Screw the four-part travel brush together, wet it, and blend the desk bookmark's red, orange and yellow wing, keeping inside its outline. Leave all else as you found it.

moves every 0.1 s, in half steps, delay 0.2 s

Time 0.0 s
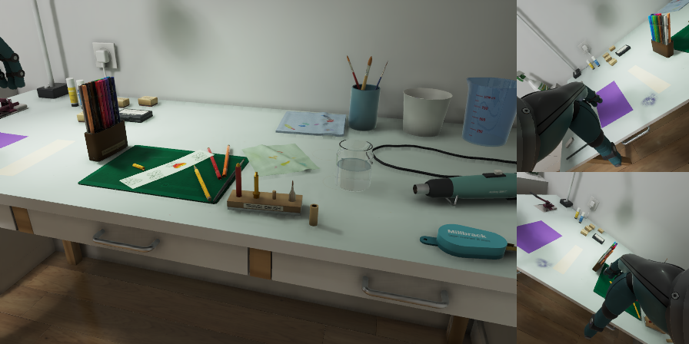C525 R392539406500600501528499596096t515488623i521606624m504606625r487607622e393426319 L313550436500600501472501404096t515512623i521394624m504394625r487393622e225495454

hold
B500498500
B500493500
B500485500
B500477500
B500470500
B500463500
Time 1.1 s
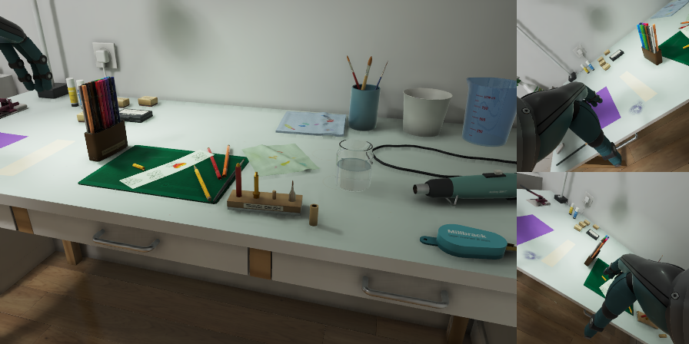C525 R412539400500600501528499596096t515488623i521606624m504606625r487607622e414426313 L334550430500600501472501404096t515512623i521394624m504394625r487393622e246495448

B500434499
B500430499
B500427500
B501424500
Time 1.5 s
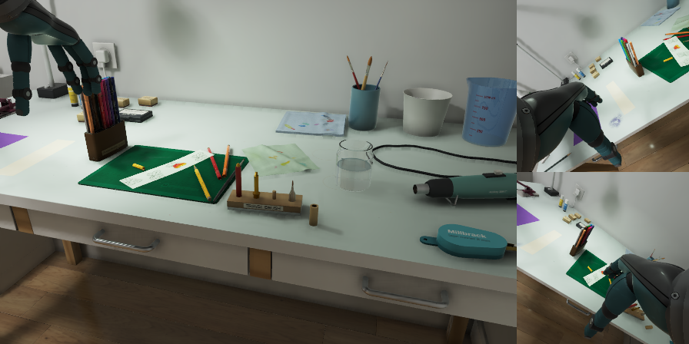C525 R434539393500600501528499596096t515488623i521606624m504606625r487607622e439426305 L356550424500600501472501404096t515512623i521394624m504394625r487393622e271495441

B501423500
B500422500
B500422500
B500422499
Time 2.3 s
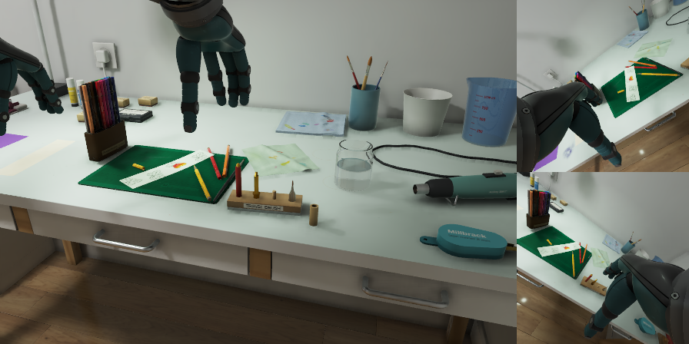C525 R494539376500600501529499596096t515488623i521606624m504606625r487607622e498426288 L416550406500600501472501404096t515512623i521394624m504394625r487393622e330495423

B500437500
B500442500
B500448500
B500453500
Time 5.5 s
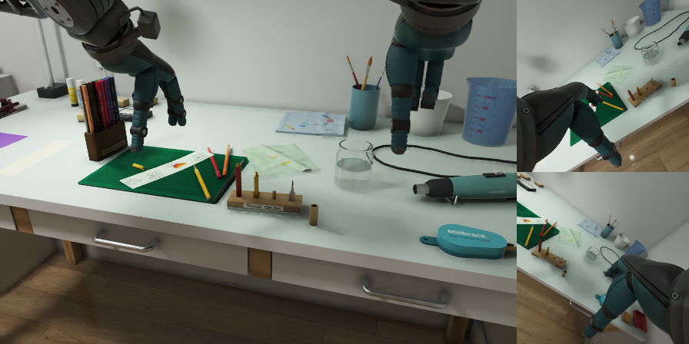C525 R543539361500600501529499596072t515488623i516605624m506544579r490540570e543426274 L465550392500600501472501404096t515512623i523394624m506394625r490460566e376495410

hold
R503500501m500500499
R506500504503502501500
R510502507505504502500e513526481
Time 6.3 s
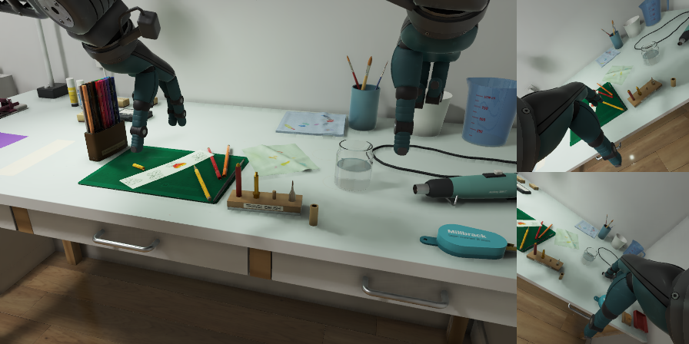C525 R545540364498600506533495594072t515488623i515606624m506543575r490540566e547433270 L465550392500600501472501404096t515512623i523394624m506394625r490460566e376495410

R503518525509504509500e534580473
R496522530509504509500e535588480
R487526539507500510500e536596492
R475528547505496511500e535600508
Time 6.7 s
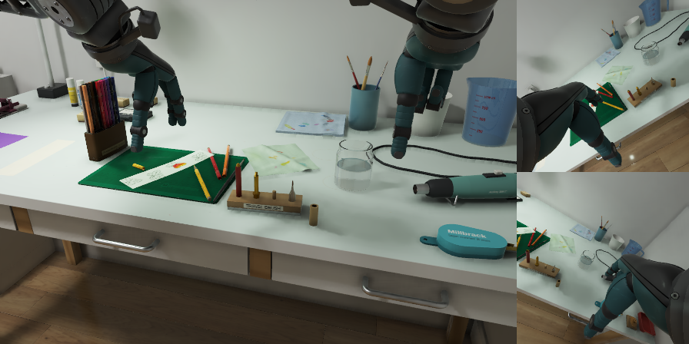C525 R545543369492599512537492593072t515488623i515606624m506543575r490540566e553448264 L465550392500600501472501404096t515512623i523394624m506394625r490460566e376495410

R464528554504492509500e534600522
R451528560503488507500e532598536
R440526565502482508500e531592552
R430522568500478504500e526582565
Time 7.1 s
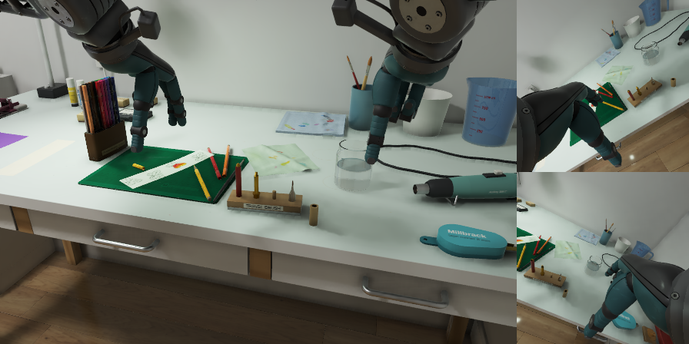C525 R539548379486598513532492594072t515488623i515606624m506543575r490540566e560468268 L465550392500600501472501404096t515512623i523394624m506394625r490460566e376495410

R424516568498474501500e520570577
R419512564497472499500e517560585
R419506562497468495500e513542589
R422500556498468490500e507526591
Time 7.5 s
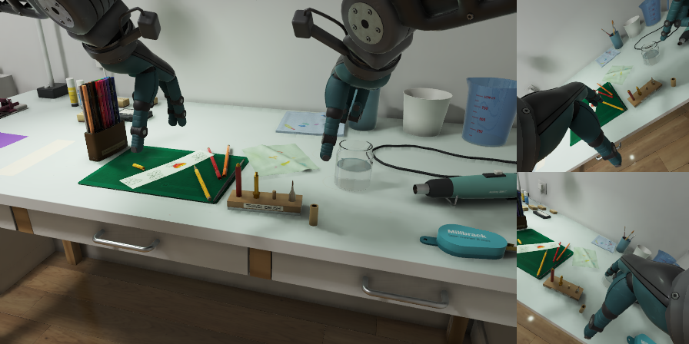C525 R523552392482598509516494599072t515488623i515606624m506543575r490540566e564483283 L465550392500600501472501404096t515512623i523394624m506394625r490460566e376495410

R428498549497468488500e502518590
R435496541497470488500e499506582
R444496535496472486500e496498577
R452492529498476486500e493490570
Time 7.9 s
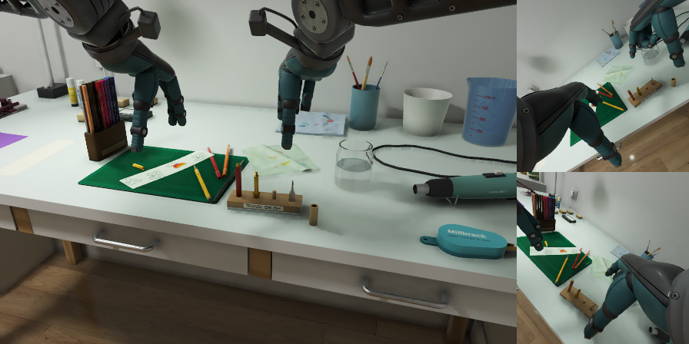C525 R509552402488599503493496600072t515488623i515606624m506543575r490540566e565487301 L465550392500600501472501404096t515512623i523394624m506394625r490460566e376496410

R463494524498480486500e492488559
R471494518499484487500e492492545
R479498512498488490500e494496534
R485498507499492494500e498492519
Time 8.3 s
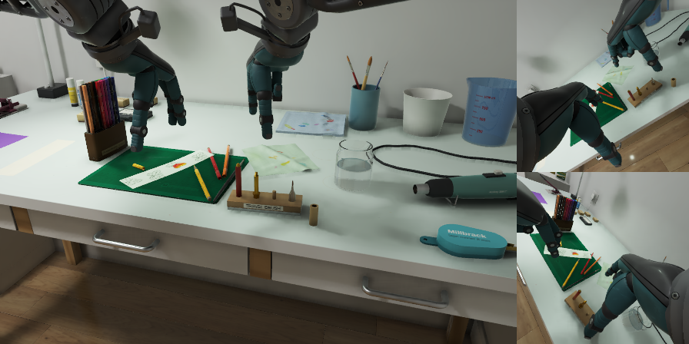C525 R501551407497600500478499598072t515488623i515606624m506543575r490540566e564485313 L465550392500600501472501404096t515512623i523394624m506394625r490460566e376495410

hold
hold
hold
R500500500
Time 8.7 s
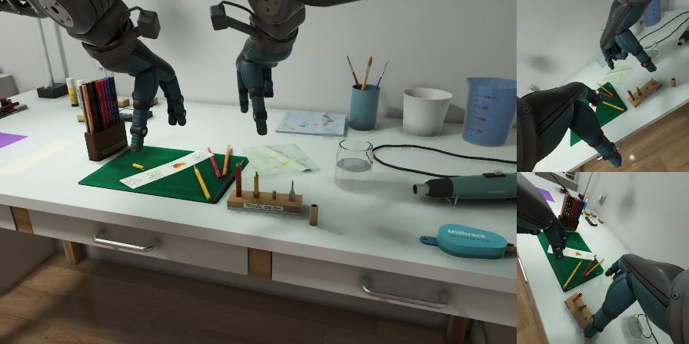C525 R499551408500600500475500597072t515488623i515606624m506543575r490540566e563484316 L465550392500600501472501404096t515512623i523394624m506394625r490460566e376495410

hold
Rt500506502i500494502 L501502502497502497500t500494501i501510501m500507500
Rt500512501i500489501 L504508514486506489500t500488501i501515501m500512500
Ri500488501 L505514524476510480500t500487501i500514500m500512500
Rt500511500i500489500 L505516529469514475500t500487500i500511500m500512500
Rt500511500i500488500 L504512522466514474500t500488500i500511500m500512500
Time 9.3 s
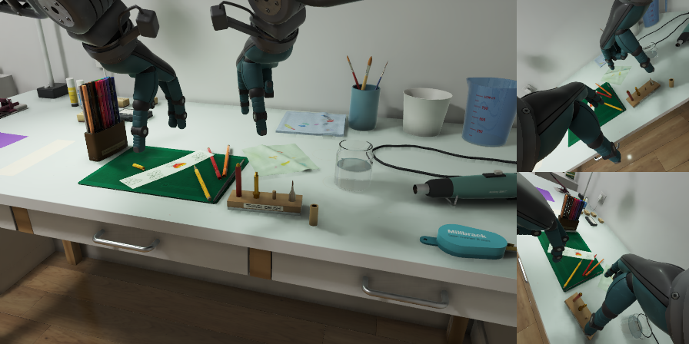C525 R499551408500600500475500597058t515496625i515596626m506543575r490540566e563484316 L466551393505600495469497405083t515503624i524407625m506403625r490460566e370497410

Rt500512500i500488500 L503508516465514472500t500489500i500506500m500512500
Rt500512500i500489500 L501506513465512472500t500494500i500505500m500505500
Rt500506500i500495500m500500499 L499504512465512472500t500501500i500501500
Rt501519497i501482497m500500497r500500498 L500504509466512469500t500493500i500505500m500503500r500500499
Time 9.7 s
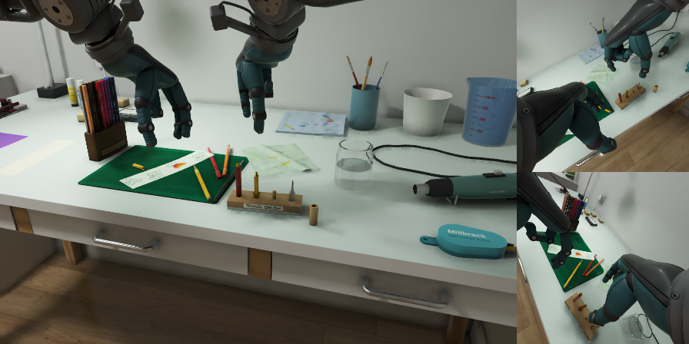C525 R499551408500600500475500597038t515510625i516582625m506543575r490540566e563484316 L467553397520594471458482411056t515489624i524418625m506417625r490460566e355502409

Rt500502500i500499500m501500500r499500500 L500504509469512466500t500501500i500501500m500501500r500501500e443516482
Rt500509499i500491499m501500500r500500499 L500506509471510465500t500491499i500504499m500505499r500500499
Rt499493501i499508501m500500502r500500501 L498506510474508463500t500501500i500498500m501500500r500500501
L498510510475504461500
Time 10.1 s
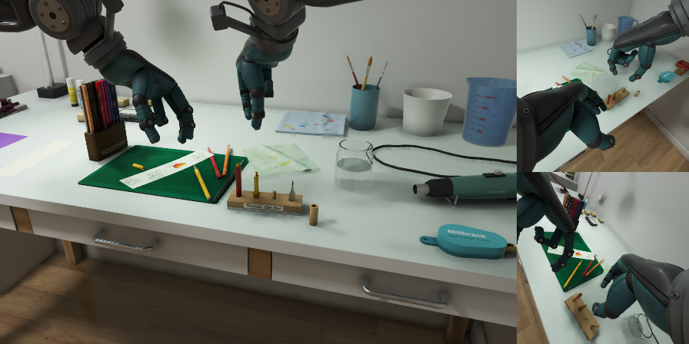C525 R499551408500600500475500597021t516521624i516572625m506543573r490540565e563484316 L467554398535579449445473421051t515487624i524421625m506419625r490460566e344505405

L499512512481500458500
L500514513484494457500
L502516514489490457500
L502516514491484458500
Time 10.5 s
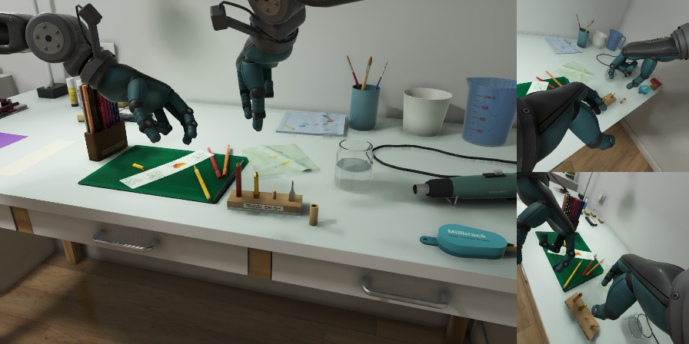C525 R499551408500600500475500597028t515517624i515577625m506543575r490540566e563484316 L468555399552558437436478426052t515486624i524420625m507419625r490460566e336512400

L505516515495478460500
L505516515498474461500
L509516514499472465500e494564450
L511512510499470470500e501592420
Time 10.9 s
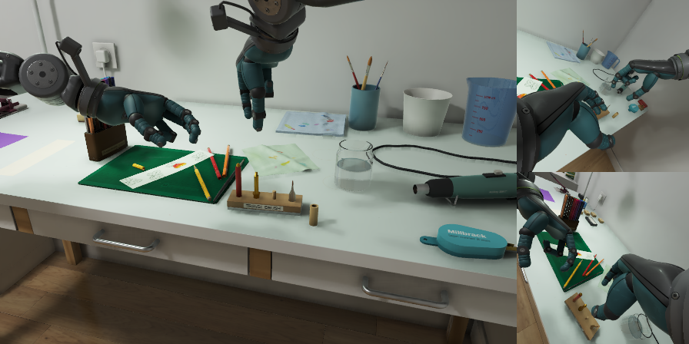C525 R499551408500600500475500597029t515516624i515577625m506543575r490540566e563484316 L469557403573537442441491420052t515487624i524420625m507419625r490460567e333521393

L513510505500472476500e509612390
L511508504500472480500
L510506507498472481500
L510506507498466481500
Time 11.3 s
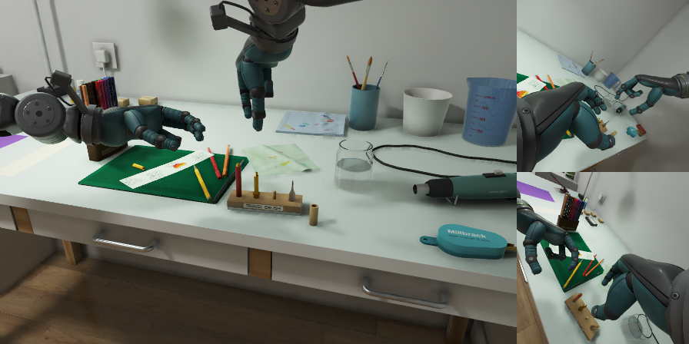C525 R499551408500600500475500597029t515516624i515577625m506543575r490540566e563484316 L472559405588521458456502410052t515487624i524420625m507419625r490460567e334540374

R501504502 L511506506498460481500
R502520499 L509510500495456485500
R499538498 L508512498494456487500
R498558501 L506520499493458490500
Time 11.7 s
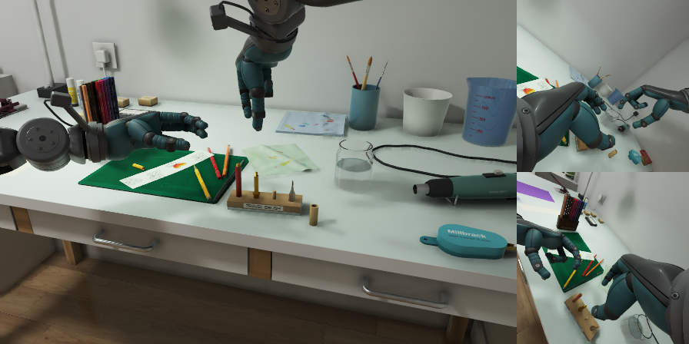C525 R499551408500600500475500597029t515516624i515577625m506543575r490540566e563484316 L474560408598509480480504402052t515487624i524420625m507419625r490460567e346556343

R499570503 L511530499495464494500
R500566500 L522544501497478497500
R498550501 L534554502497490499500
R499528503 L537558505
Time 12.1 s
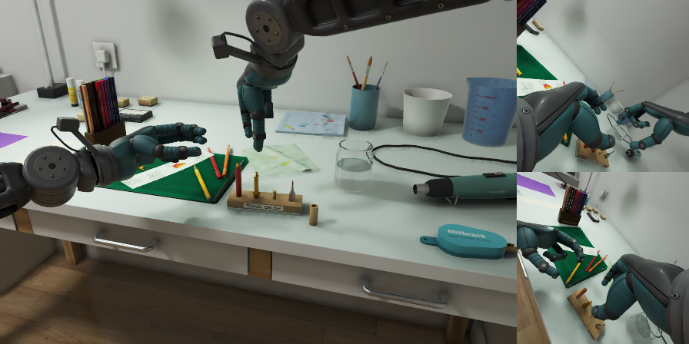C525 R499563408500600500475500597029t515516624i515577625m506543575r490540566e562489318 L475565408600504506506500400052t515487624i524420625m507419625r490460567e362559322

L532552503
L521534501
hold
hold
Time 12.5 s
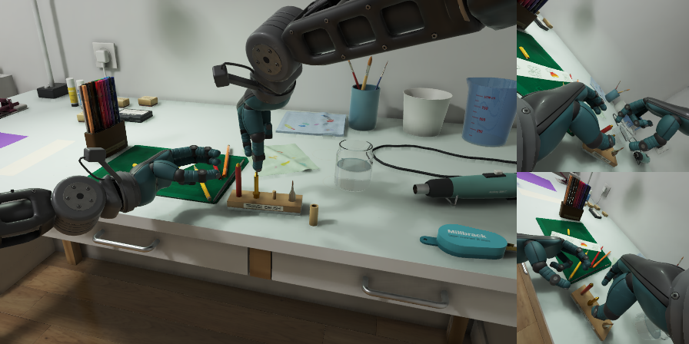C525 R499568408500600500475500597029t515516624i515577625m506543575r490540566e561491318 L482576409600503508508500400052t515487624i524420625m507419625r490460567e365559329

hold
hold
L500500500
hold
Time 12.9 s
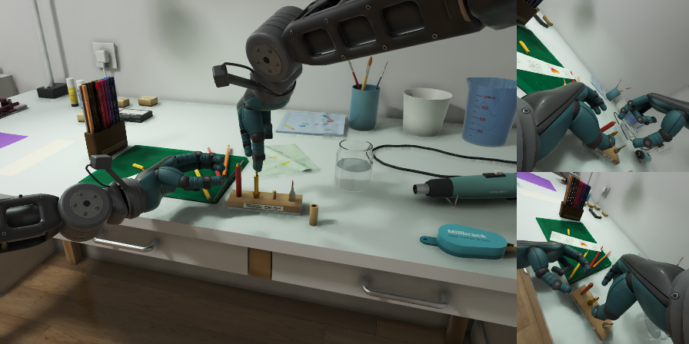C525 R499568408500600500475500597029t515516624i515577625m506543575r490540566e561491318 L482577409600503508508500400052t515487624i524420625m507419625r490460567e365559329

hold
Lt500487500i497511500m497511500
hold
Li498511500m498511500
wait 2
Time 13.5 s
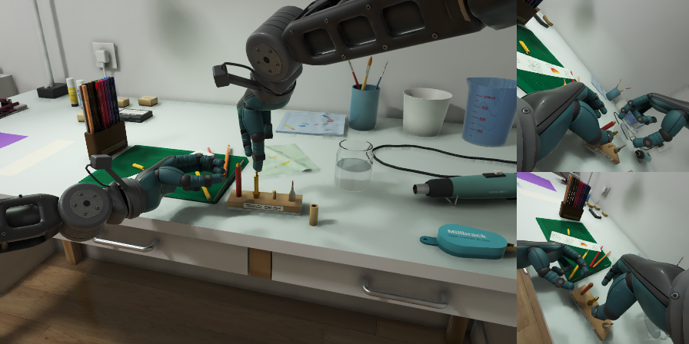C525 R499568408500600500475500597029t515516624i515577625m506543575r490540566e561491318 L482577409600503508508500400028t515474625i521431625m504431625r490460567e365559329

hold
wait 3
R504520509t500513500i500488500 L519512507500510500500
R509538515 L534522515500516500500
R508544516t500512500i500488500 L541520521501514502500
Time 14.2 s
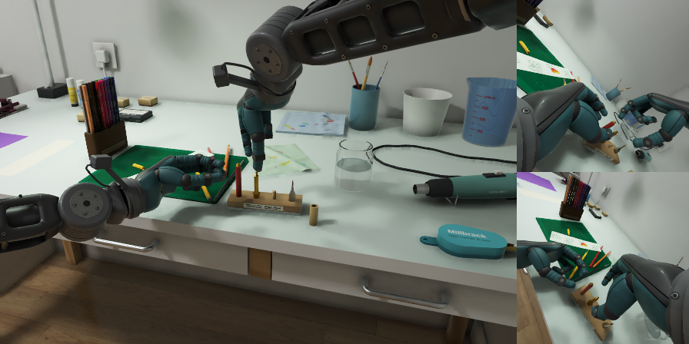C525 R499568408500600500475500597028t515517624i515577625m506543575r490540566e561491319 L483577409600503508508499400026t515474624i521433625m504432625r490460567e365559332

R504538509t501505499i501494499m500500499e493510514 L536510510
R501536497t500502500i500497500m500501500 L524504495500504500500
R501534497t501506498i501493498m500500499r500500499 L509502496
R498522501t500500501i499500500m500500501r500500501
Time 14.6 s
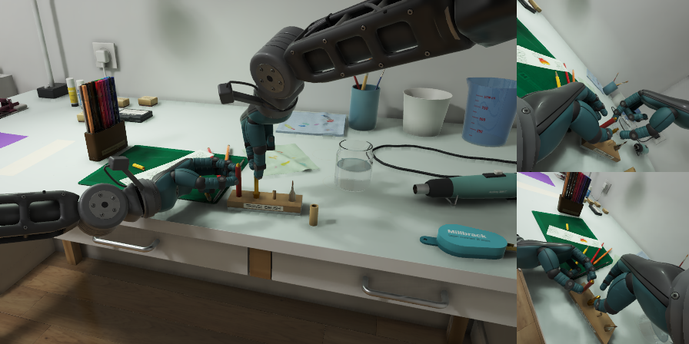C525 R500577411500600500475500597008t515530624i516563625m506543574r490540566e560494322 L490580411600504500500500400026t515474624i521433625m504432625r490460567e368558343

Rt501506498i501493498m500500499r500500499 L499500503
Rt499497501i499503501m500500501r500500501
Rt500498500
hold
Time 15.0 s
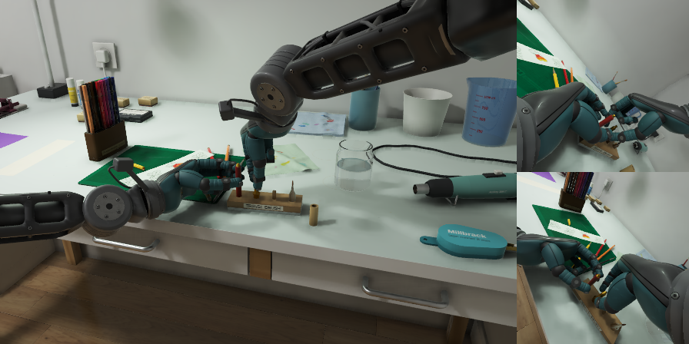C525 R500580410500600500475500597002t516534623i516559624m506544574r490540566e559495322 L491580411600503499499500400026t515474624i521433625m504432625r490460567e368558343

hold
hold
Rm500500499
hold
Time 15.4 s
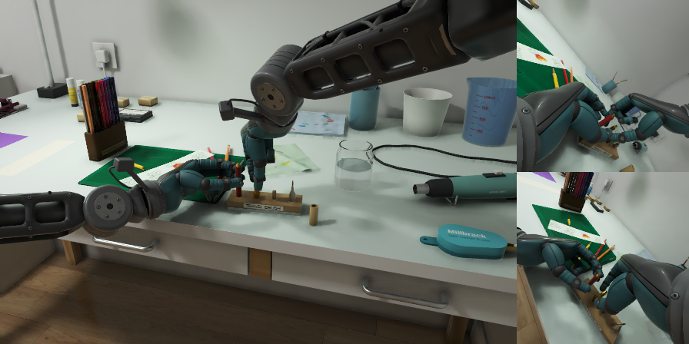C525 R500580410500600500475500597007t515531624i515562625m506544574r490540566e559495322 L491580411600503499499500400026t515474624i521433625m504432625r490460567e368558343

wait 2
Le494498511
Le487496524
L498502501e483494534
Le484492541
Le483488548
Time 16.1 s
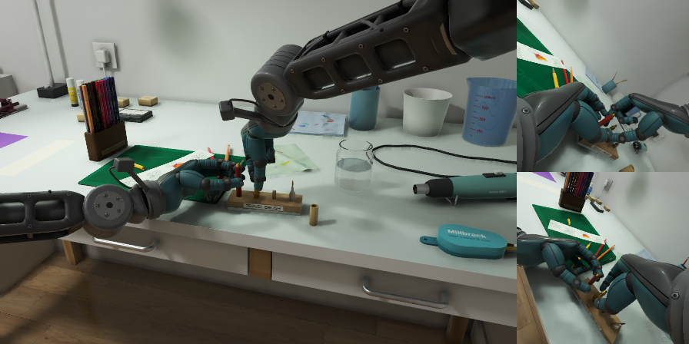C525 R500580410500600500475500597007t515531624i515562625m506544574r490540566e559495322 L491580411600503499499500400026t515474624i521433625m504432625r490460567e366558347

Le483486554
L498502501498498501500e485482558
Le487478561
Le490474564
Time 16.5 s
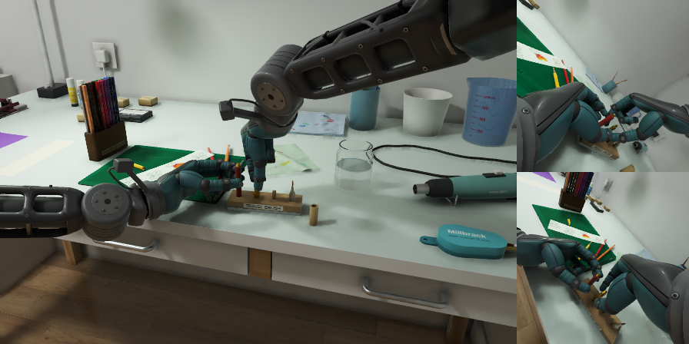C525 R500580410500600500475500597007t515531624i515562625m506544574r490540566e559496322 L491580411600503499499500400026t515474624i521433625m504432625r490460567e362555357

L500502500e495470566
Le498468563
L498502501
hold
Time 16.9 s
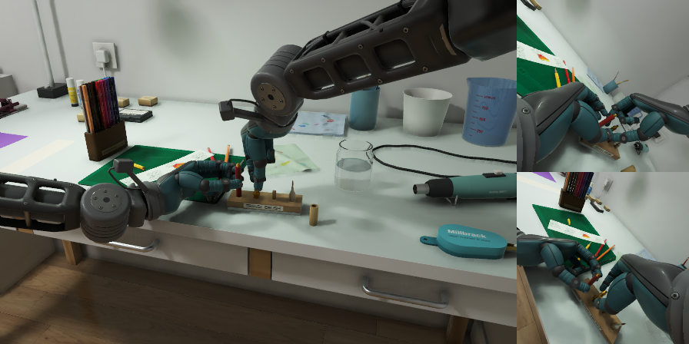C525 R500580410500600500475500597007t515531624i515562625m506544574r490540566e559495322 L491580411600503500500500400026t515474624i521433625m504432625r490460567e361549370

hold
L502500499
L503498501501500502500
hold
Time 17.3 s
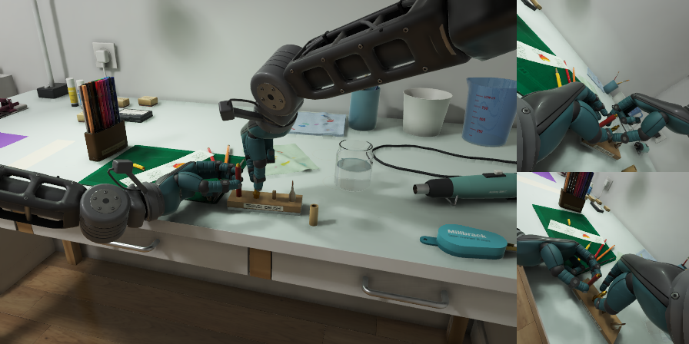C525 R500580410500600500475500597007t515531624i515562625m506544574r490540566e559495322 L491580411600503500500500400026t515474624i521433625m504432625r490460567e361549372

L501498497
L501494497
L502494499
hold
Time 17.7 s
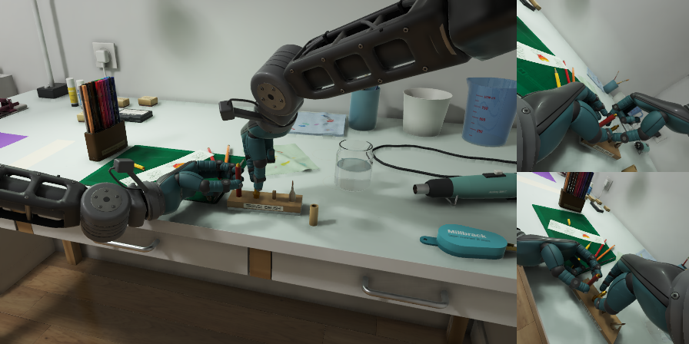C525 R500580410500600500475500597007t515531624i515562625m506544574r490540566e559495322 L491580411600504500500500400026t515474624i521433625m504432625r490460567e361549371

hold
Lt500498500i500503500m500503500
Lt500487499i501508498m500508498
Lt500485498i501510497m500509497
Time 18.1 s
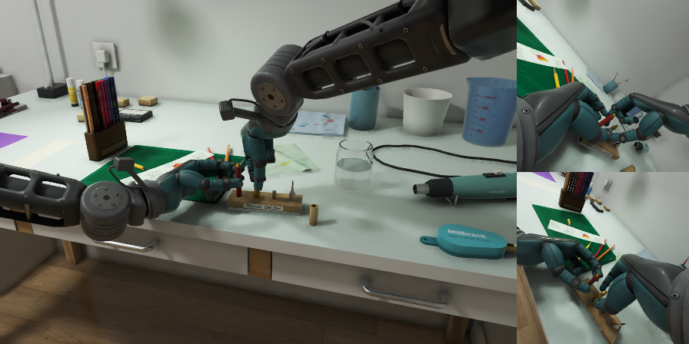C525 R500580410500600500475500597007t515531624i515562625m506544574r490540566e559495322 L491579411600504500500500400025t515473624i521433625m504433625r490460567e361549371

Lt501485497i500510497m500509496
Lt502484496i499510497m500508497
Lt503482494i499509496m500508496
Lt503480492m501509495
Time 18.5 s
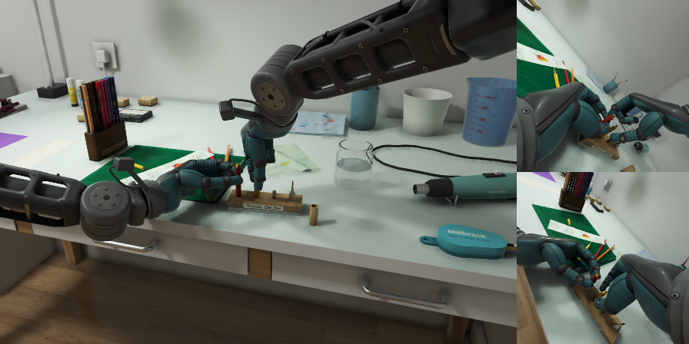C525 R500580410500600500475500597007t515531624i515562625m506544574r490540566e559495322 L491579411600504500500500400006t515462624i522442623m504441623r490460567e361549371

Lt503479492
hold
hold
Rt500503500i501496500 Li499510496
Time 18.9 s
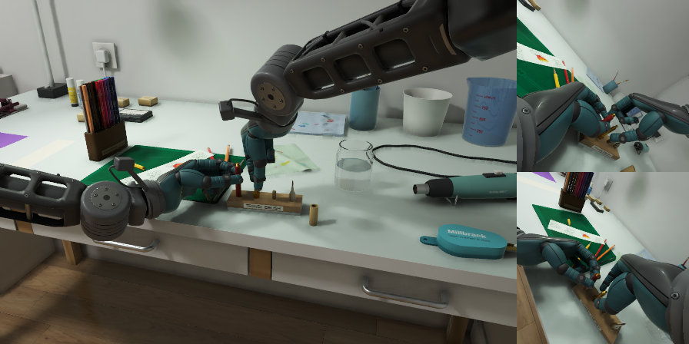C525 R500580410500600500475500597007t515531624i515562625m506544574r490540566e559495322 L491579411600504500500500400004t516461624i522441623m505441622r490460567e361549371

hold
Rt500503500i501496500
Rt500503500i500496500
Ri500496500
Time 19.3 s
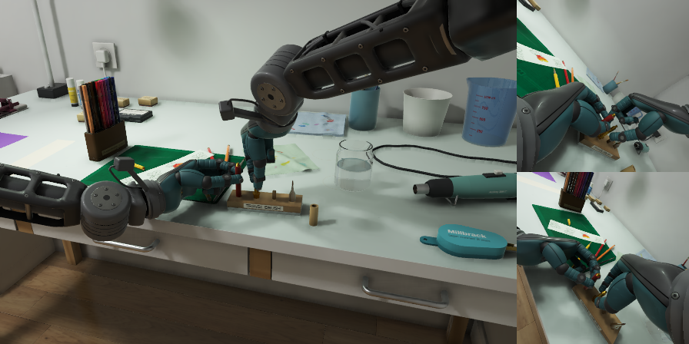C525 R500580410500600500475500597002t515534624i516559625m506544574r490540566e559495322 L491579411600504500500500400004t516461624i522441623m505441622r490460567e361549371

Rt499503500i500496500
Rt499503500i500495500
Rt500502499i500497499r500500499
Rt501505498i501494497m500500497r500500497
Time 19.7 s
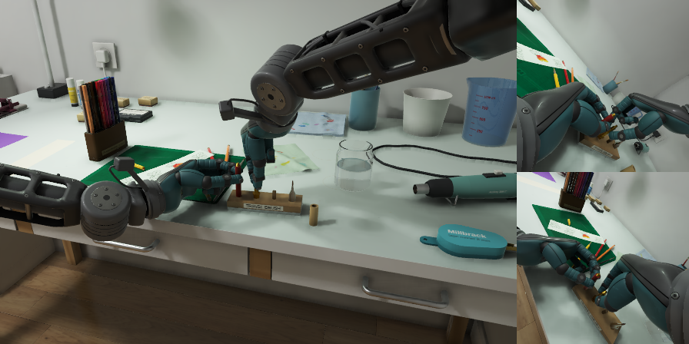C525 R500580410500600500475500597000t515535624i516556626m506544574r490540566e559495322 L491579411600504500500500400004t516461624i522441623m505441622r490460567e361549371

hold
R500494500t501508498i501493498m500500497r500500497
R500480500m500500497r500500497
R500460500m500500497r500500497
